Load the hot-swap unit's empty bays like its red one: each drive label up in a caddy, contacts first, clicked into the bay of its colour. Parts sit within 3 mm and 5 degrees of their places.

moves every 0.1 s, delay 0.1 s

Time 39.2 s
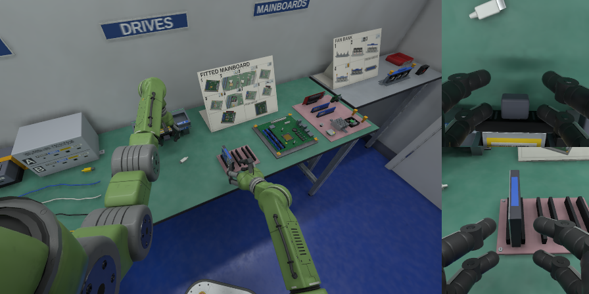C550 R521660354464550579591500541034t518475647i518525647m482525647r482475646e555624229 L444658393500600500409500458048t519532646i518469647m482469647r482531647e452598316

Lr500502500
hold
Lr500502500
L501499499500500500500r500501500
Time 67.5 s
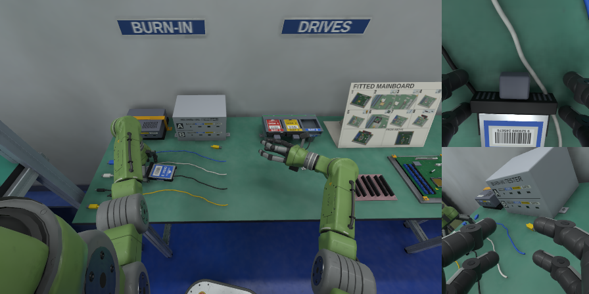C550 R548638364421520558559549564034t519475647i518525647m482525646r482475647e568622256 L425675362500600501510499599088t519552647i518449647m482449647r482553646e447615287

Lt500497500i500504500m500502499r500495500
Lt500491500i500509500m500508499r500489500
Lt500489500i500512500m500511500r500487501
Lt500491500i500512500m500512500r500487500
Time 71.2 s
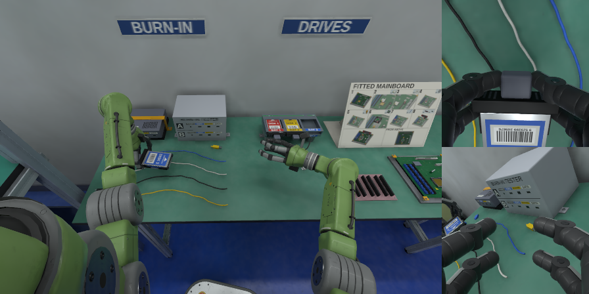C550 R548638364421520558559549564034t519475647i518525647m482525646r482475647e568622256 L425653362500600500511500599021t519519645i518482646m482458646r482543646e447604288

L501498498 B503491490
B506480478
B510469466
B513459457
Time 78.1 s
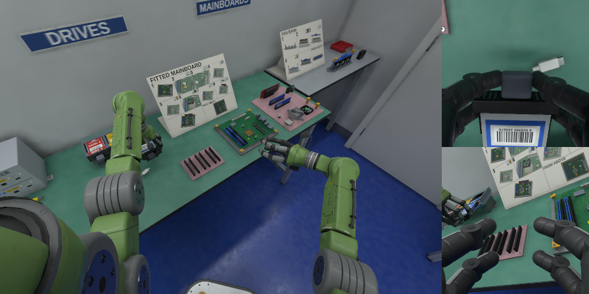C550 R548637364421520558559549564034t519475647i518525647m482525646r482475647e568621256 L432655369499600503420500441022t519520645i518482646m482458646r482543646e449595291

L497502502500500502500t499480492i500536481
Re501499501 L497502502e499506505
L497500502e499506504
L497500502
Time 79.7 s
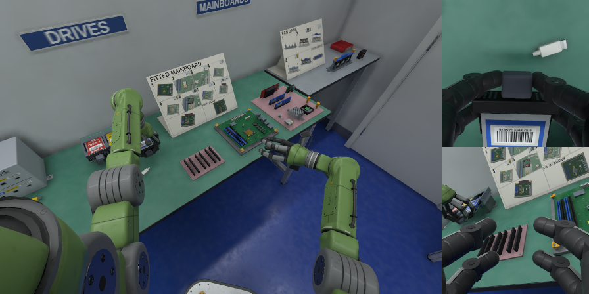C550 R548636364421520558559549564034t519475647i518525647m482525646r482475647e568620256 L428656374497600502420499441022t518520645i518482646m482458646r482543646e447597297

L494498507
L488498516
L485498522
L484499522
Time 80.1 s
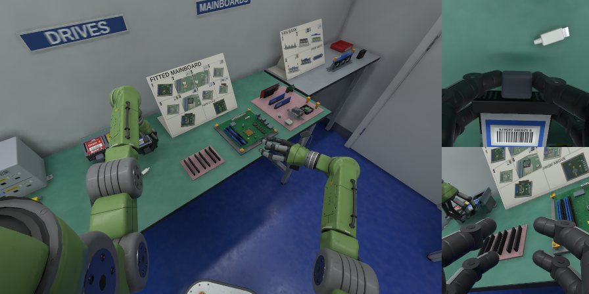C550 R548636364421520558559549564034t519475647i518525647m482525646r482475647e568620256 L424656378497600502420499441022t518520645i518482646m482458646r482543646e445596301

L485498521502500500500t500480492i500535482
L487498518501501500500t500484494i500527488m500533491r500463490
L492498510501501500500t500495498i500510497m500512499r500487499
Lt500501500i500499500m500499500r500500501
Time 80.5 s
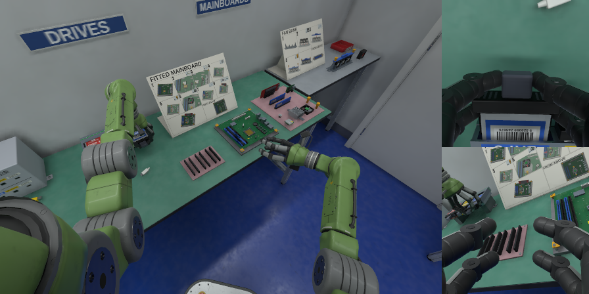C550 R548636364421520558559549564034t519475647i518525647m482525646r482475647e568620256 L418657387498600501419499441022t519520645i518482646m482458646r482544646e441591311

Lt500501500i500499500m500499500r500501500e500514501
L501499499t500501500i500499500m500498500r500501500
Lt500502500i500498500m500498500r500501500
Lt500508500i500493500m500495500r500505500
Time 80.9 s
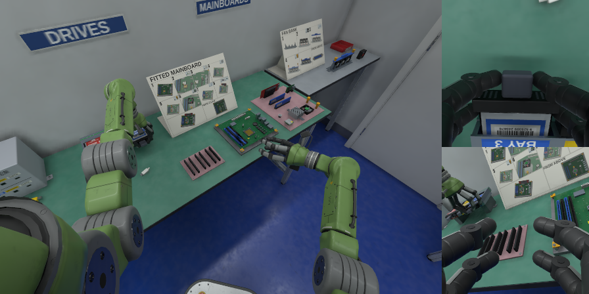C550 R548636364421520558559549564034t519475647i518525647m482525646r482475647e568620256 L418656388498600502419500441027t519522645i518480646m482456646r482546646e440591311

Lt500521501i500480500m500489500r500511500
Lt500523501i500474500m500485500r500517500
Lt500520501i500476500m500486500
Lm500493500r500507500
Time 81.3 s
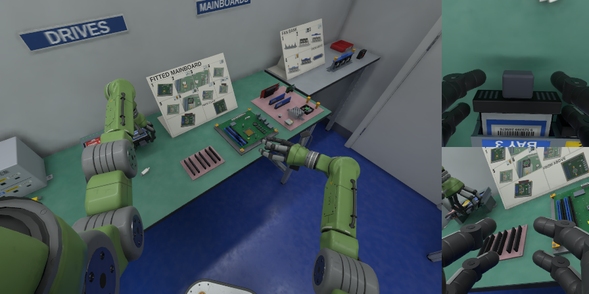C550 R548636364421520558559549564034t519475647i518525647m482525646r482475647e568620256 L418657388498600503419500441068t519543647i518460647m482444647r482559647e440591311

Lm500499500r500499500
L501499497m500503500r500496500
L505498492499500500500m500504500r500495500
L509497486499500499500m500505500r500495500
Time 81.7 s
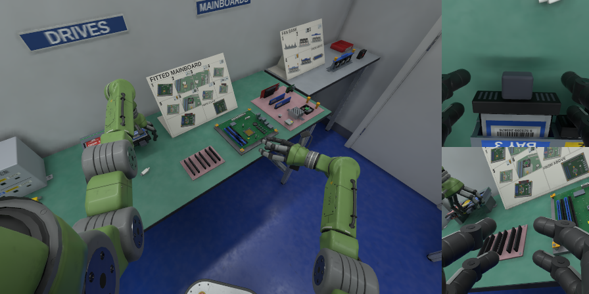C550 R548636364421520558559549564034t519475647i518525647m482525646r482475647e568620256 L418657387498600502419500441085t519550647i518450647m482441646r482560647e441592311

L511497483499500498500m500505500r500496500
L510497484m500505500r500496500
L506498490499500499500m500505500r500495500
Lr500495500
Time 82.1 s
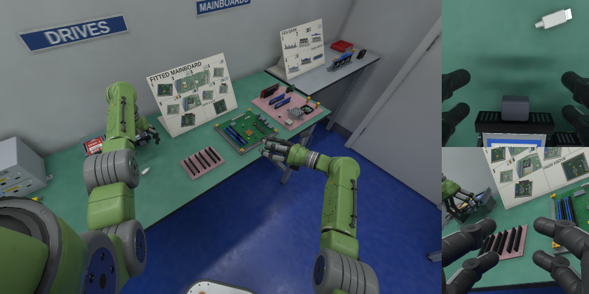C550 R548636364421520558559549564034t519475647i518525647m482525646r482475647e568620256 L422656381500600501419500441085t519550647i518450647m482446646r482556647e443594306

L500499499499500500500r500496500
L500499499i500503500m500503500
Lt500494500i500508500m500508500r500493500
Lt500490500i500512500m500513500r500488500
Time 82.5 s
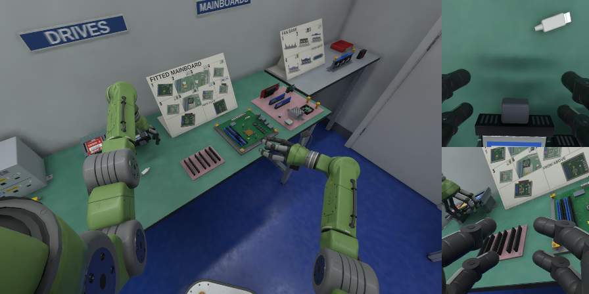C550 R548636364421520558559549564034t519475647i518525647m482525646r482475647e568620256 L423656381500600500419500441084t519550647i518451647m482450646r482551647e443593306

Lt500490500i500512500m500512500r500488500
Lt500493500i500512500m500512500r500488500
Lt500495500i500505500m500505500r500490500
Lt500496500i500505500m500505500r500495500
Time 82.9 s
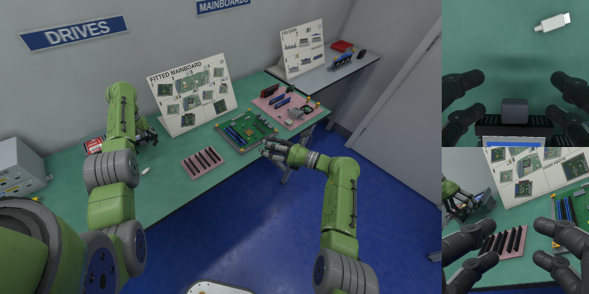C550 R548636364421520558559549564034t519475647i518525647m482525646r482475647e568620256 L423656381500600500419500441059t519540647i518465647m482464646r482538647e443593306

Lt500495500m500503500r500496500
Lt500495500m500503500
Lt500496499i500506499m500505499r500494499
L500499499t500489497i500517496m500517496r500482496
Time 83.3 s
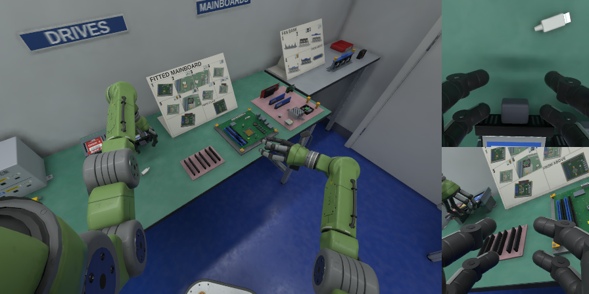C550 R548636364421520558559549564034t519475647i518525647m482525646r482475647e568620256 L423656381500600500419500441050t519534647i518468647m482467646r482533647e443593306

L497499504t500499500i500499500m500500501r500499500
L493499510i500495501m500496501r500504501
L490499513
L491499512m500495501r500507501
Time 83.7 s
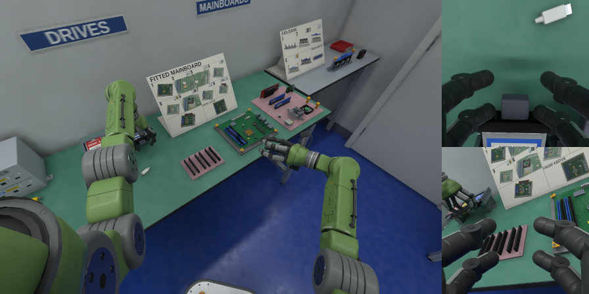C550 R548636364421520558559549564034t519475647i518525647m482525646r482475647e568620256 L420656384500600500419500441045t519531647i518470646m482471646r482528646e442592309

L495498506m500496500
L499498501r500504500
hold
Lr500502500
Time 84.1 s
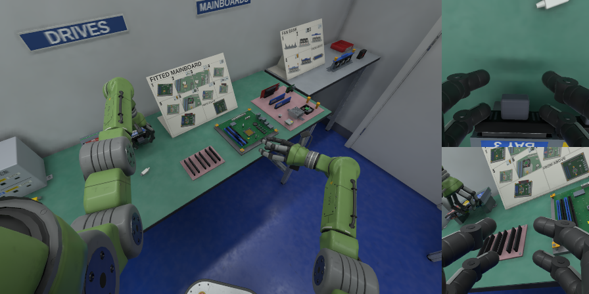C550 R548636364421520558559549564034t519475647i518525647m482525646r482475647e568620256 L418656386500600500419500441048t519532647i518468647m482467646r482533647e440590312

Lm500500501r500500501
Lm500501500r500498500
L501500499m500502500
L501500499
hold
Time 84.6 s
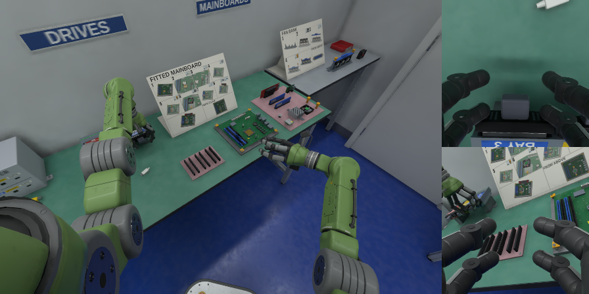C550 R548636364421520558559549564034t519475647i518525647m482525646r482475647e568620256 L419656387500600500419500441048t519532647i518468647m482467647r482533647e440590312

hold
L500499499
L498499501
L496499503
L496498503
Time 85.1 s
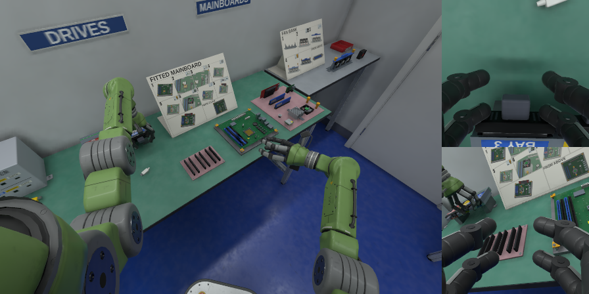C550 R548636364421520558559549564034t519475647i518525647m482525646r482475647e568620256 L418656387500600500419500441048t519532647i518468647m482468647r482533647e440590313

L497498503500500500500
L496498505
L494498507r500499500
L493498508
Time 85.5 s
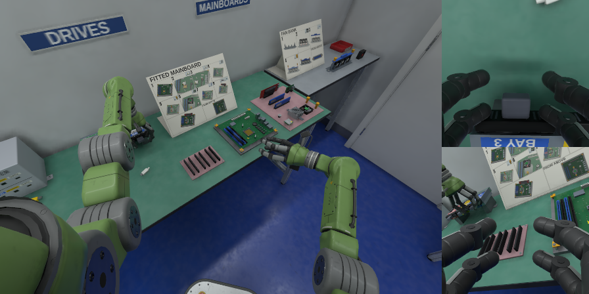C550 R548636364421519558559549564034t519475647i518525647m482525646r482475647e567620257 L417656389500600499419500442048t519532647i518468647m482468647r482533647e438589316

L492498510
L491499511
L497502502500500500500
L497502501r500498500
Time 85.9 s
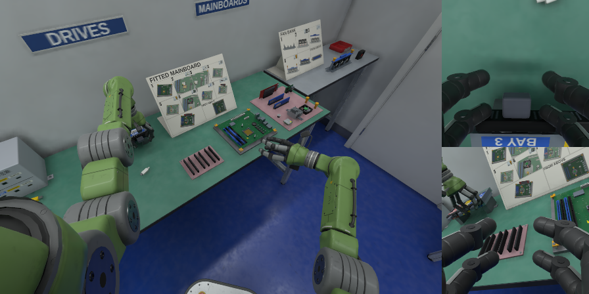C550 R548636365421519558559549565034t519475647i518525647m482525646r482475647e566620259 L416656391500600499419499442048t519532647i518468647m482468646r482533647e436587319

hold
hold
hold
hold
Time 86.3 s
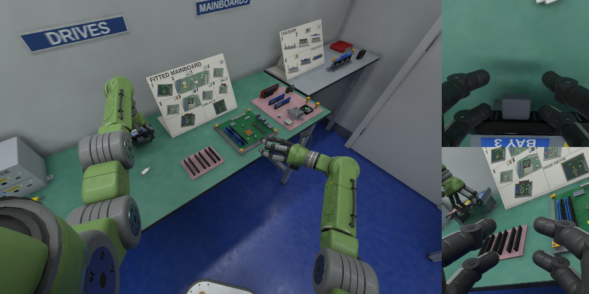C550 R548636365421519558559549564034t519475647i518525647m482525646r482475647e567620258 L417656389500600499419499442048t519532647i518468647m482468646r482532647e438588316

L501501495e502509493
L507499488501499499500t500503500i500497500m500497501r500501500e506519484
L512493482t500508500i500492500m500491500r500508500
L514483477t500513500i500486500m500486500r500514500
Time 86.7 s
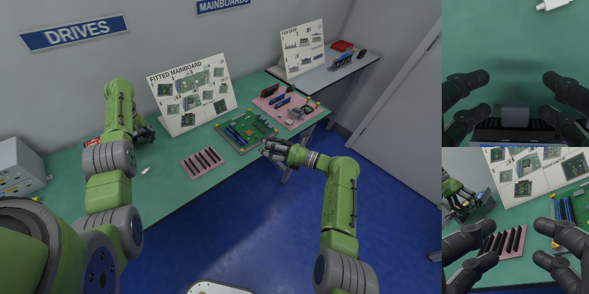C550 R548636364421520558559549564034t519475647i518525647m482525646r482475647e568620256 L419656385500600500419500441051t519533647i518467647m482467647r482532647e440592311

L519474472t500513500i500486500m500486500r500515500
L523471467m500491500
L526475464
L527482463
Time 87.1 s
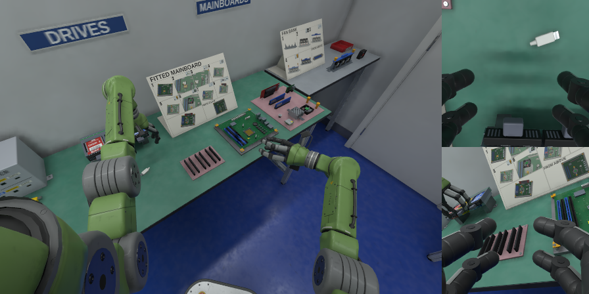C550 R548636364421520558559549564034t519475647i518525647m482525646r482475647e568620257 L427646374500600501419501441078t519547647i518453647m482453647r482547647e445593301

L524488467
L519492473
L511496484
hold
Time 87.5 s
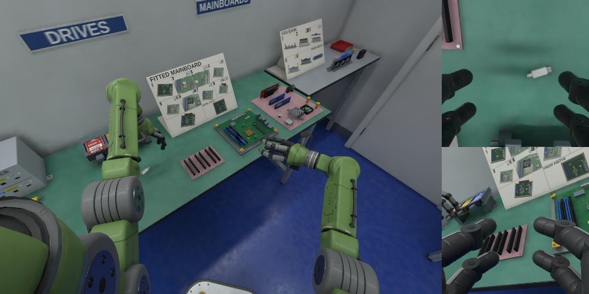C550 R548636364421520558559549564034t519475647i518525647m482525646r482475647e568620257 L436641361500600501419500441080t519548647i518452647m482452647r482548647e451593287

L501499498499500500500
hold
hold
hold
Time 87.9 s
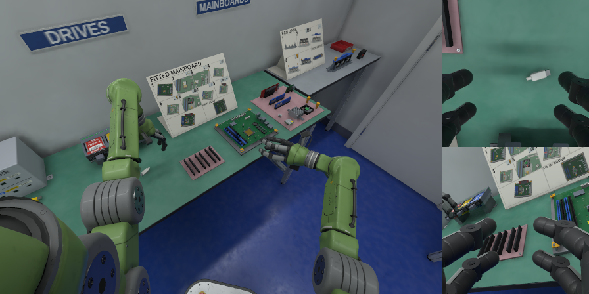C550 R548636364421520558559549564034t519475647i518525647m482525646r482475647e568620256 L437641361500600500419500441080t519548647i518452647m482452647r482548647e451593286

hold
hold
L500499498
hold
hold
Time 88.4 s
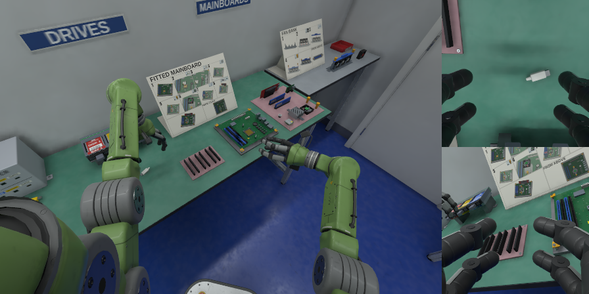C550 R548636364421520558559549564034t519475647i518525647m482525646r482475647e568620257 L437641361500600500419500441080t519548647i518452647m482452647r482548647e451593286

hold
hold
hold
hold
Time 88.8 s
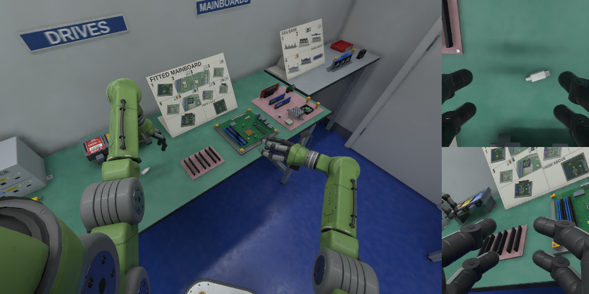C550 R548636364421520558559549564034t519475647i518525647m482525646r482475647e568620257 L437641360500600500419500441080t519548647i518452647m482452647r482548647e451593286

done
